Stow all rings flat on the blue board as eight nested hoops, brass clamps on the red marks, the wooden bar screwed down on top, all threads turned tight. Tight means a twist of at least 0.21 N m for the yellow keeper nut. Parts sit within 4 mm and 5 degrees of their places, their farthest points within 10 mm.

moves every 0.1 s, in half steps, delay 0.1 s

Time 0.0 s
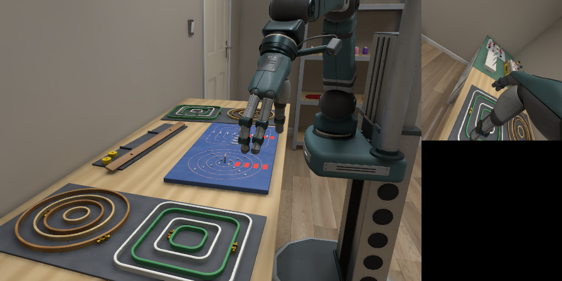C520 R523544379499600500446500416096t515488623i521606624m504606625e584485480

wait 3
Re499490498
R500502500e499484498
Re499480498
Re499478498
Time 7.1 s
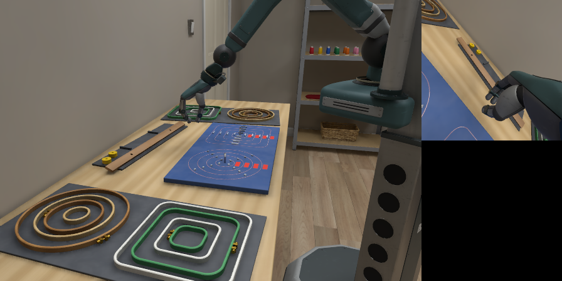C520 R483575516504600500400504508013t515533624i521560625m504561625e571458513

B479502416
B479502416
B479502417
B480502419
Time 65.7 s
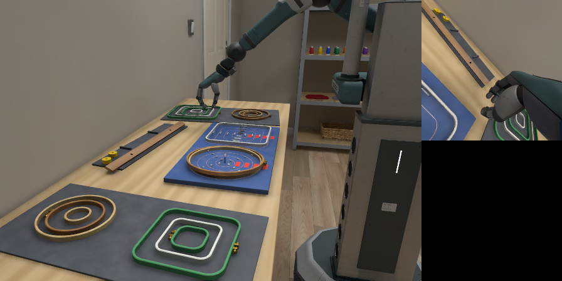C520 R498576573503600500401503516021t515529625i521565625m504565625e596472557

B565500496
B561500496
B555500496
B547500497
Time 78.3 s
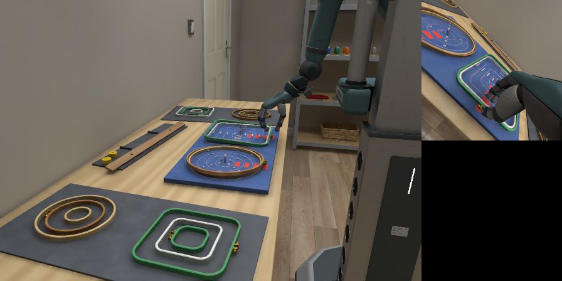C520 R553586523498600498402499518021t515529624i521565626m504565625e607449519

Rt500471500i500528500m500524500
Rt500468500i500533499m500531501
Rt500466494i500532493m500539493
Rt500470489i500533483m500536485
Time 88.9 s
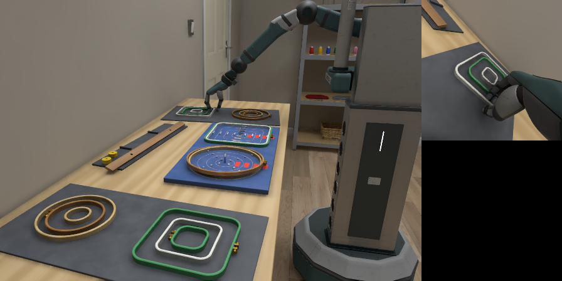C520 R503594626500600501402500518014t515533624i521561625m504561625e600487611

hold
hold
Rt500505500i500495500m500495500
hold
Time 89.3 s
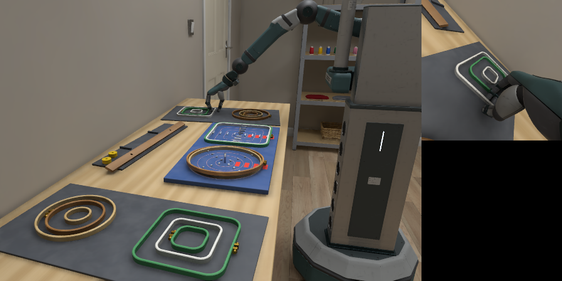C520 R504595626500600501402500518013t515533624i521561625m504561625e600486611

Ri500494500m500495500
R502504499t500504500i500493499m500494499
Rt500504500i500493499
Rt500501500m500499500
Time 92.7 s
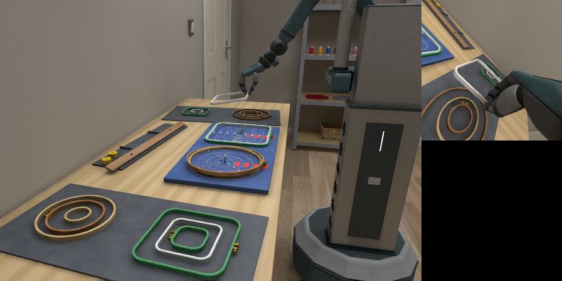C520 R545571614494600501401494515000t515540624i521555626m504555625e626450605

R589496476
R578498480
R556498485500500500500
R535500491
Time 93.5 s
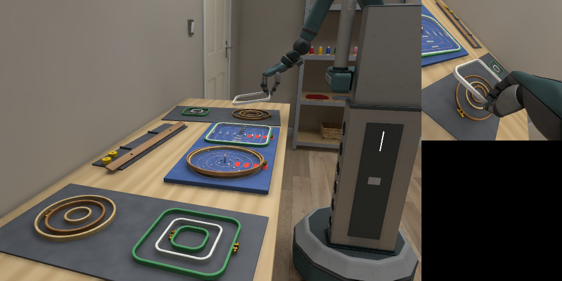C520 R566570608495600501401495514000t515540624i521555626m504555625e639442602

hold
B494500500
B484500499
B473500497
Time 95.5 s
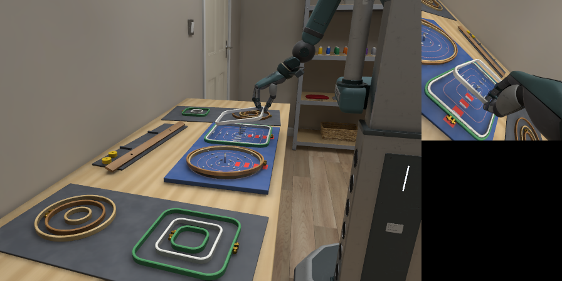C520 R547570533495600501402495521000t515540624i521555626m504555625e619442523

hold
hold
hold
hold
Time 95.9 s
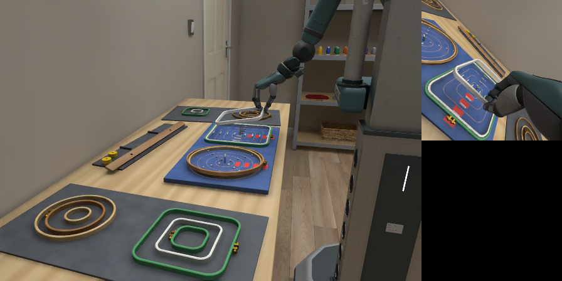C520 R547570534495600501402495521000t515540624i521555626m504555625e619442523

hold
hold
hold
hold
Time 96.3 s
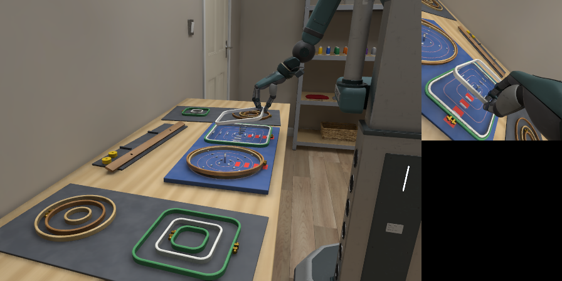C520 R547570534495600501402495521000t515540624i521555626m504555625e619442523

R498512501
R498526501
R496542501
R495552504
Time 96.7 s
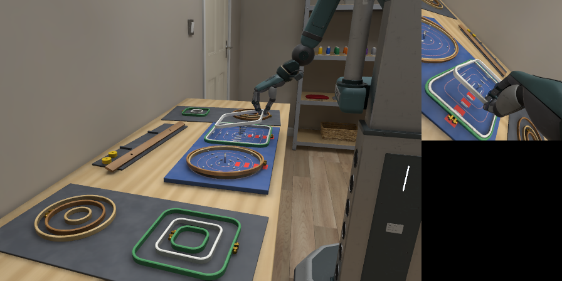C520 R546574534495600501402495521000t515540624i521555626m504555625e617443523

R497550503
R498542501
R502536499500502500500
R504534499499502498500
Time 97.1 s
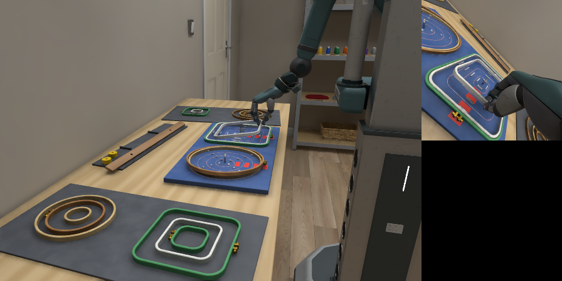C520 R546584534495600501402495521000t515540624i521555626m504555625e607450525

R502528499499500496500
R502522499
R504518499499500498500
R504516499499500498500t500513495i500491497m500493497
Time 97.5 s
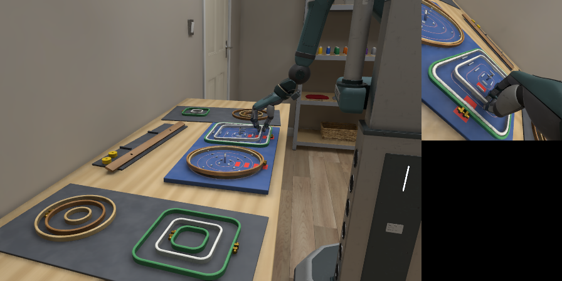C520 R546590534497600500402497521000t515540624i521555626m504554625e602454526

hold
R500502500
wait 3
R500500500t500508497i499496498m500497498
Rt500501500i500501500m500500501
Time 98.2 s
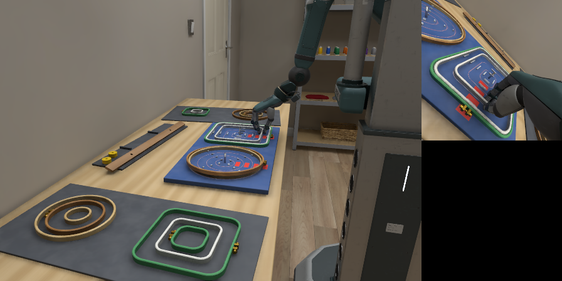C520 R547592534498600500402498521000t515539624i522554626m504554625e601455527

Rt500498500i500502500m500502500
Rt500496500i500504500m500504500
Rt500494500i500506500m500507499
Rt500494500
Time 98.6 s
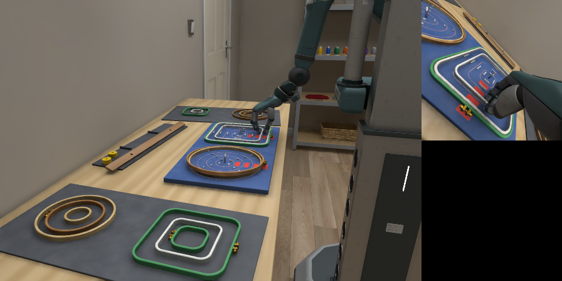C520 R547592534498600500402498521006t515536624i521557626m504557625e601455527

Ri500503500m500503500
hold
R500494500
R500480500t501499500
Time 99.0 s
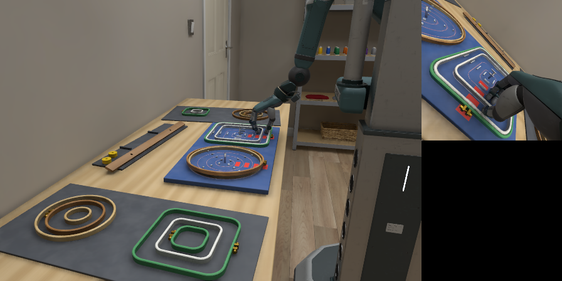C520 R547592534498600500402498521015t515531624i521561626m504561625e601455527

R500464500t500501500
R503448501t500502500
R508446505499502498500t500498500i500504500m501504500
R516454513499504498500
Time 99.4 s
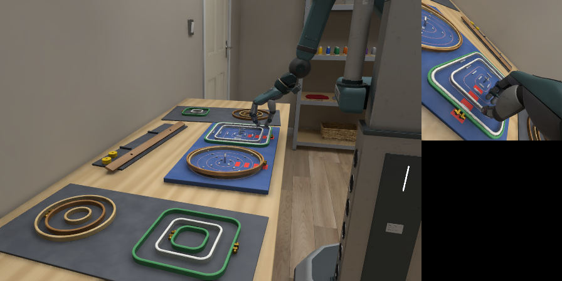C520 R547585534498600500402498521015t515531624i521561626m504561625e606450525

R529466525499508496500i500503500
R546478536500512494500m500501500
R549486537500512494500
R539490528500508494500
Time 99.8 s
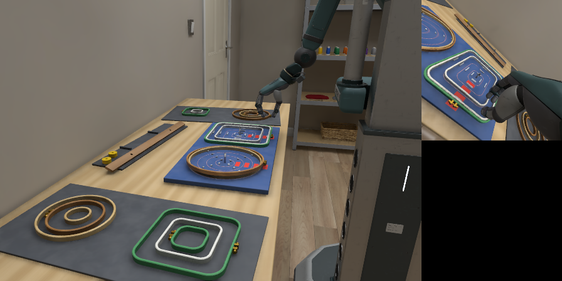C520 R554577540501600499404501528021t515529624i521565626m504565625e616444526

R522494517499506496500
R510498509
hold
hold
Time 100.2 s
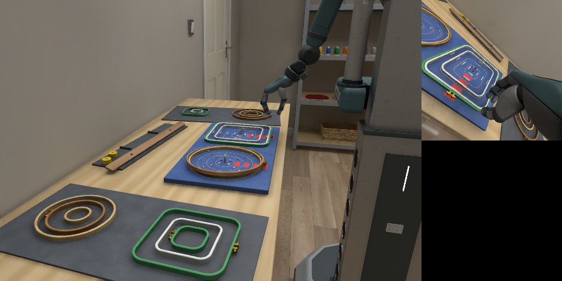C520 R559576543503600499405503532021t515529624i521565626m504565625e620442527

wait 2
B499500500
B494500500
B488500500
B481500499
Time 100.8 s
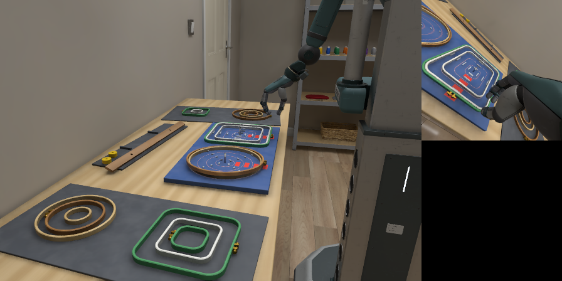C520 R558576542503600499405503531021t515529624i521565626m504565625e620442526

B474500499
B468500499
B463500499
B457500499
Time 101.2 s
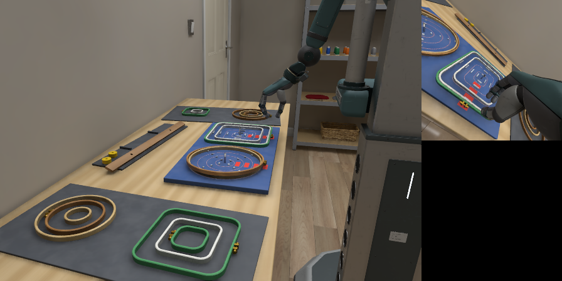C520 R555576532503600499405503532021t515529624i521565626m504565625e617442516

B452500499
B447500499
B442500500
B438500500
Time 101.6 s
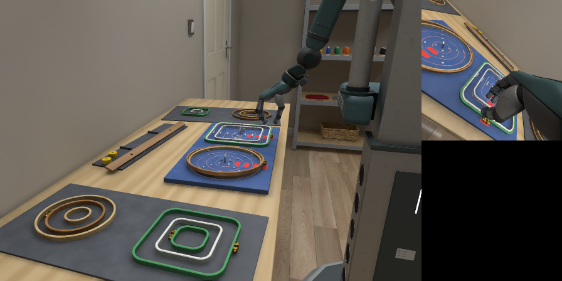C520 R549576510503600499405503532021t515529624i521565626m504565625e611442497

B435500499
B433500499
B430500499
B428500500
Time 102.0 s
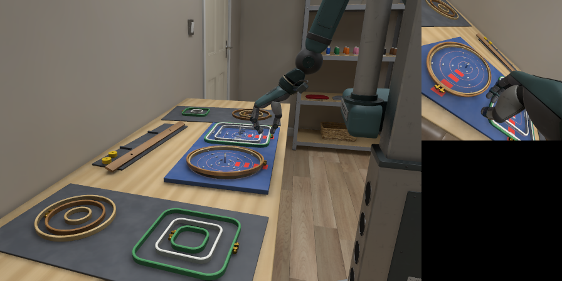C520 R541576483503600499405503532021t515529624i521565626m504565625e603442470

B426500499
B426500499
B426500499
B426500500
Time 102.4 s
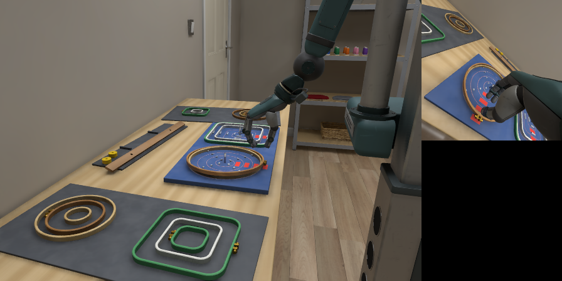C520 R532576453503600499405503532021t515529624i521565626m504565625e594442440

B428500500
B430500500
B432500499
B434500499
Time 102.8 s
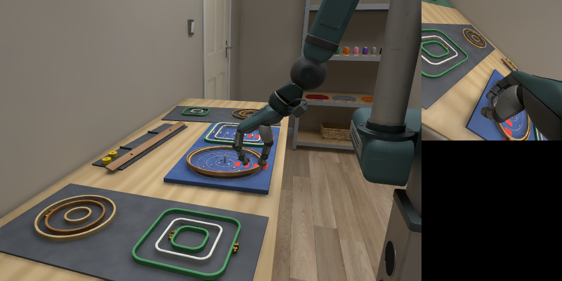C520 R523576423503600499405503532021t515529624i521565626m504565625e586442410

B437500499
B441500500
B447500500
B452500499
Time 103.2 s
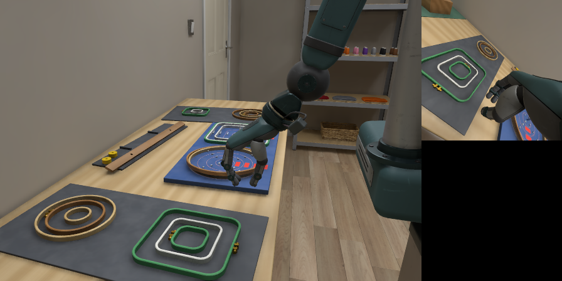C520 R516576398503600499405503532021t515529624i521565626m504565625e578442384

B456500499
B462500500
B468500500
B474500500
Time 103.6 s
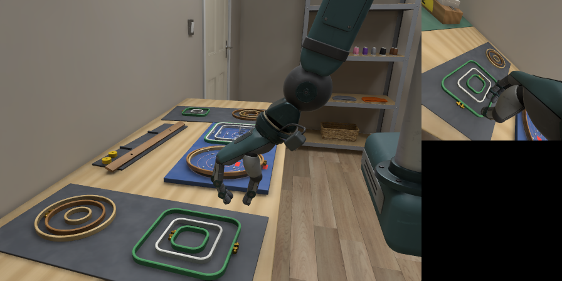C520 R511576381503600499405503532021t515529624i521565626m504565625e572442366

B480500500
B487500500
B493500500
hold
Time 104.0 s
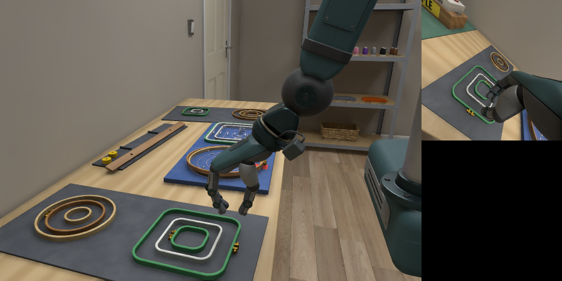C520 R508576374503600499405503533021t515529624i521565626m504565625e570442357

hold
hold
hold
hold
hold
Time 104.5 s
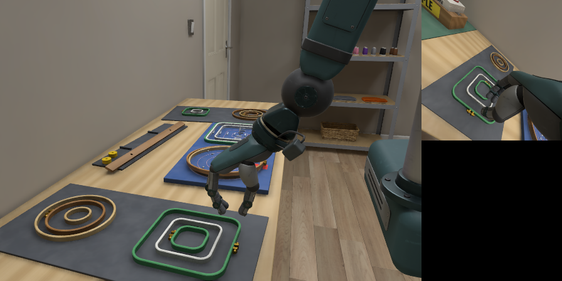C520 R508576374503600499405503532021t515529624i521565626m504565625e570442357

R502514499
R503532497500498500500
R503554492503496501500
R505568490
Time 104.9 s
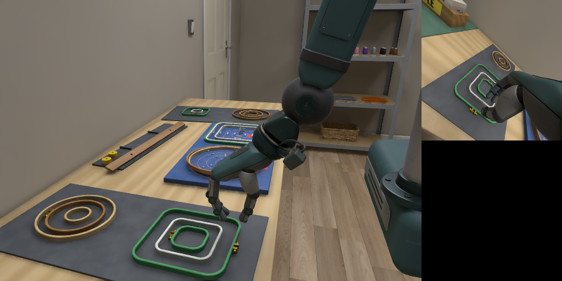C520 R509580373503600499405503532021t515529624i521565626m504565625e567444358

R506566493501498504500
R503552497
R502534499
R500522500
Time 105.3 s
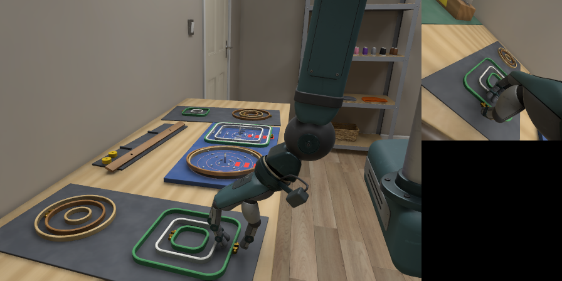C520 R509593372501600500405501530021t515529624i521565626m504565625e554453361

hold
R503506501500500500500
R502506499t500505500i500494500m500497501
hold
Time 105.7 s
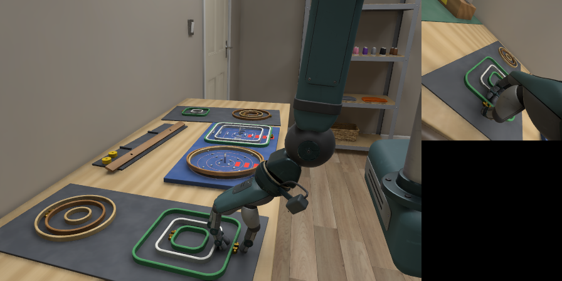C520 R509594372500600501405500530020t515529624i521565626m504564624e552455362

R502504499i500494500m500496501
Rt500504500i500493499m500495500
Rt500504500i500493499m500495500
Rt500499500i500492499m500499499
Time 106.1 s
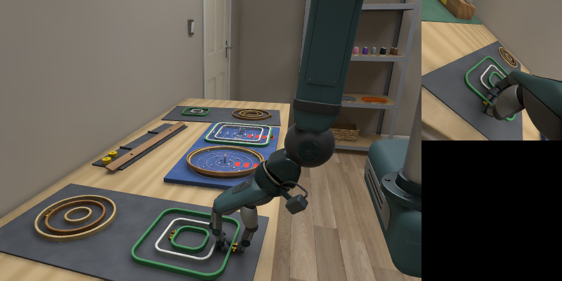C520 R509595372500600501405500530011t515534625i522559626m504559626e552455362

R504504499t500504499i499496499m500498499
Rt501510497i499494497m500497498
Rt502517495i499491496m500495498
Rt502517494i499489496
Rm500495498
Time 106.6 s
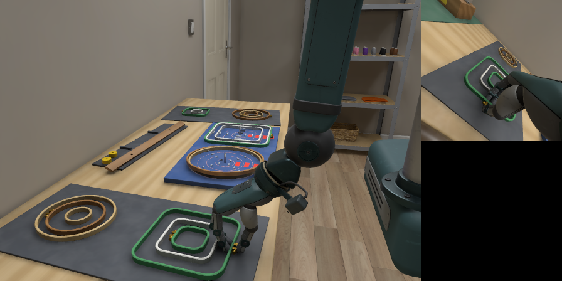C520 R509595372500600500405500530008t515534624i521558626m504558625e552455362

Rm500494498
R502498499500500500500
R504490500501500502500
R503478501501500504500t502513496i500491497m500496498
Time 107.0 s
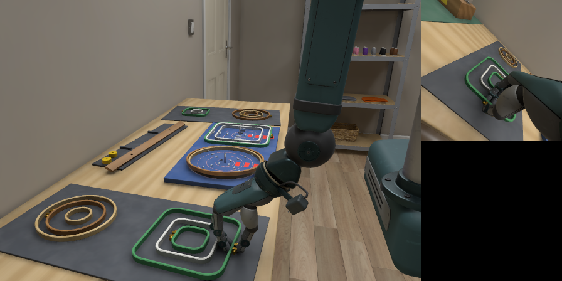C520 R509595372500600500405500530007t515535624i521557626m504558625e552455362

R503466501501500504500t502511497i500492497
R500450500501500504500
R500432500501500504500
R496424501501500504500
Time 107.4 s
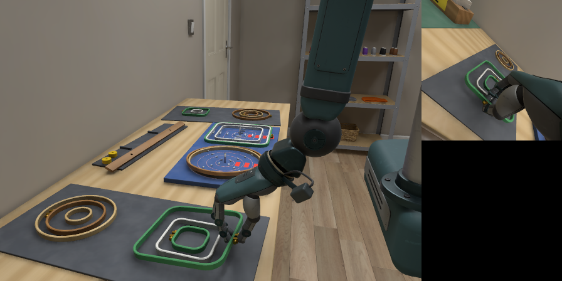C520 R509588372497600501405497530008t515535624i522558626m504558625e558450360

R490426502t501512496i499490496
R484442502t501514495i499489496m501495498
R484462502t502515495
R490480502i499489496
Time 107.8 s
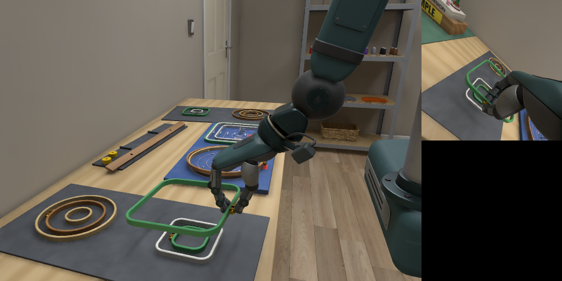C520 R507573372496600502405495530007t515535624i521558626m504558625e572441355

R494492502501500502500m500494497
hold
hold
hold
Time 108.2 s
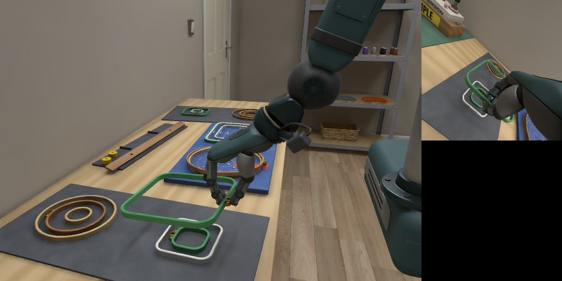C520 R506570373495600502405495530007t515535624i521558626m504558625e573440355

hold
R499500498 B501500499
B506500500
B513500500
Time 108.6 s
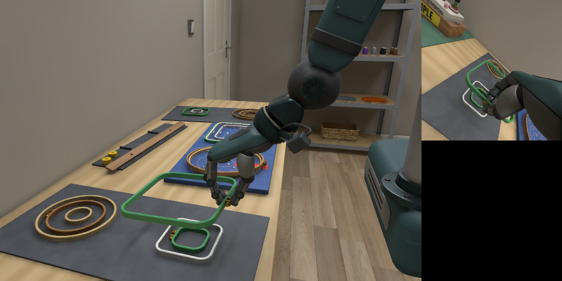C520 R506570373495600502405495530007t515535624i521558626m504558625e573440355

B520500501
B527500501
B533500502
B539500503
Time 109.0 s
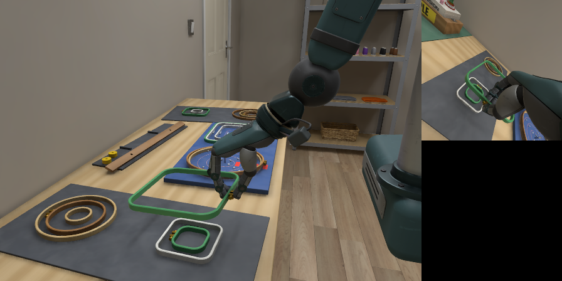C520 R508570380495600502405495530007t515535624i521558626m504558625e576440363

B545500503
B551500503
B555500503
B559500503
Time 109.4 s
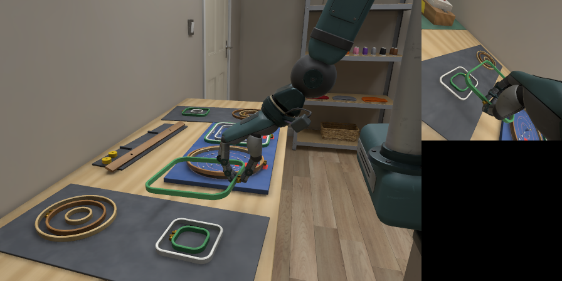C520 R513570397495600502404495529007t515535624i521558626m504558625e581440381

B564500503
B567500503
B570500503
B571500504
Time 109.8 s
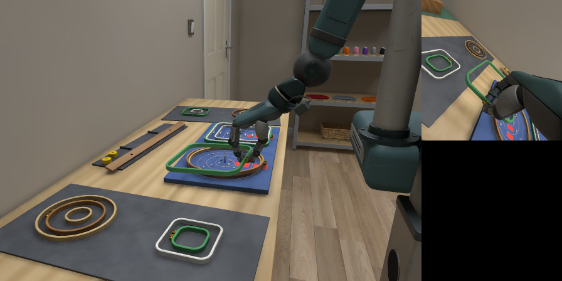C520 R520570423495600502404495528007t515535624i521558626m504558625e588440406

B573500504
B573501504
B574501504
B573500502
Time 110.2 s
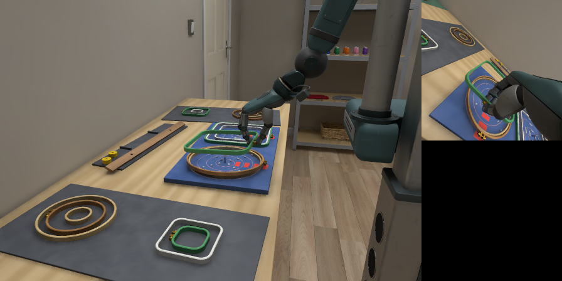C520 R527570448495600502404495528007t515535624i521558626m504558625e596440436

B571500501
B570500503
B567500503
B564500503
